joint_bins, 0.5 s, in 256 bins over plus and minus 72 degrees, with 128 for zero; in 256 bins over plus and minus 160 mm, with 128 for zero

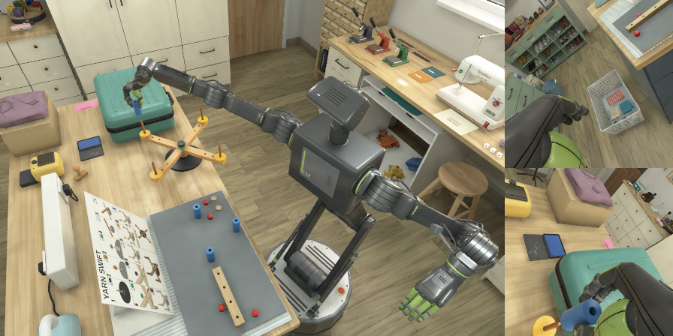R joints 115 68 -85 21 57 -73 13, 379 -825 251, -1 1 -100, 43 -90 -1, 22, tips 15 28 124, 24 65 125, 6 64 126, -10 43 56, -22 42 51. L joints 126 129 -81 127 101 -97 -9, 200 473 206, 0 1 -100, -98 17 0, 96, tips 15 12 123, 21 -106 124, 4 -106 125, -13 -107 122, -28 -104 102. Torso joints 455. Base. Camera 814 460 1150, -46 -52 -72, -75 66 0

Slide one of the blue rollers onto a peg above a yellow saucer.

114 140 129 148 132 132 139 19 128 128 128 128 128 128 128 128 128 128 128 128 128 128 128 128 128 128 128 128 128 128 255 128 128 128 128 128 128 128 128 128 128 128 128 128 128 128 128 128 128 128
